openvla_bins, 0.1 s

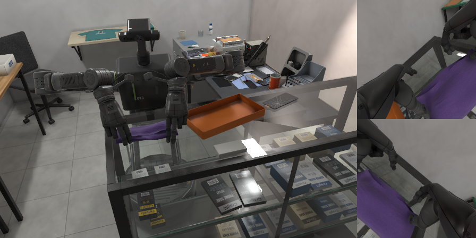R -189 64 942, 14 81 56, 42 47 -78, 41, tips 15 19 124, 23 74 125, 6 75 125, -10 41 65, -21 39 60. L -28 41 963, -5 85 53, -3 -53 85, 96, tips 15 12 123, 23 -103 125, 6 -107 125, -10 -40 66, -21 -39 59. Base. Camera 586, -5 -84 -54

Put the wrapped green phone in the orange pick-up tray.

130 129 120 128 128 128 109 128 128 128 128 128 128 128 128 128 128 128 128 128 128 128 130 129 120 128 128 128 255 128 128 128 128 128 128 128 128 128 128 128 128 128 128 128 128 128 128
